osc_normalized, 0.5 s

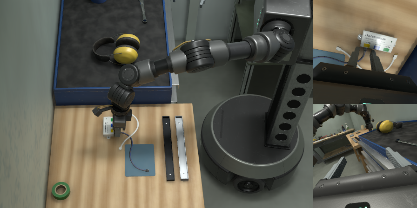R 433 -71 130, 18 98 -7, 98 -19 -4, 110. L 630 585 22, 9 2 -100, 18 -98 0, 30. Camera 382 1718 1634, 6 -62 -78, -99 -13 3

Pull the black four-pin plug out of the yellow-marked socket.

[0.000, 0.000, 0.000, 0.000, 0.000, 0.000, -1.00, 0.002, -0.002, -0.036, -0.001, 0.009, 0.000, 0.45]
